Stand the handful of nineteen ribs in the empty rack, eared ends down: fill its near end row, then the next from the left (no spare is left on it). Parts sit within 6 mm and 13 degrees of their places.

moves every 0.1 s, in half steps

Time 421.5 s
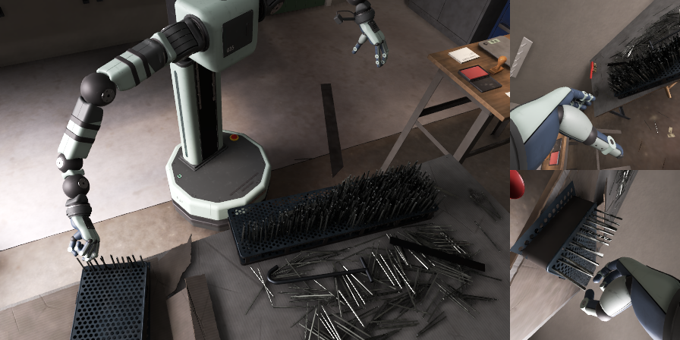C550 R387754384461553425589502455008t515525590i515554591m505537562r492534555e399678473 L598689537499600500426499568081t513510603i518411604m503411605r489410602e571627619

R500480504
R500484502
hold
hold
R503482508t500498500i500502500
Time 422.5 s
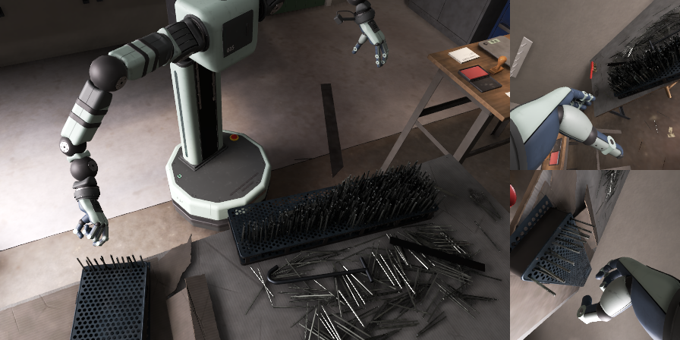C550 R397742391461559429587500451025t513513591i513566592m505537562r492534555e413658467 L599689537499600501426499568081t513510603i518411604m503411605r489410602e571627619

R600494548518516480500t499490506i499509507e550436501
R602496548518514480500i500507506e550442503
R604496548518514480500e546448506
R604496548518514480500t500498501e541452510
R602496548518516480500e539458510
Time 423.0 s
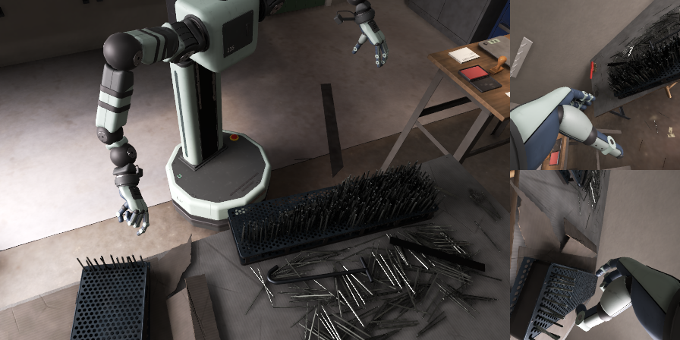C550 R424742403465575445579493439040t512503597i513576598m505537562r492534555e425643468 L598689537499600501426499568081t513510603i518411604m503411605r489410602e571627619

R600496548518516480500e539462510
R600496548518514480500e539468510
R600498548518514480500e541472510
R600498548518514480500e543476508
R600496548518516480500e546480506
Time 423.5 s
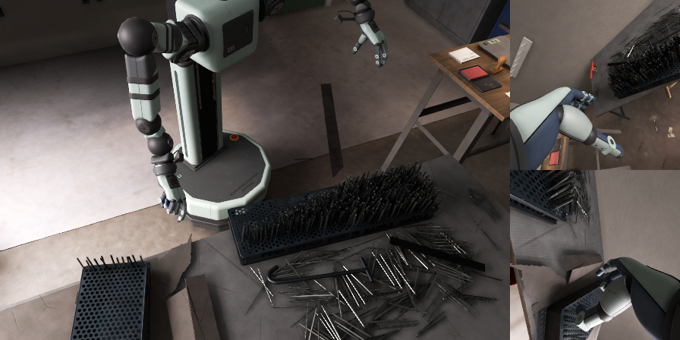C550 R450742416474589462568489428041t512503598i513576598m505537562r492534555e435635471 L598689537499600501426499568081t513510603i518411604m503411605r489410602e571627619

R600496548518516480500e548484507
R598498546518514480500
R598498546518514480500
R598498546518516480500
R598498546518516480500
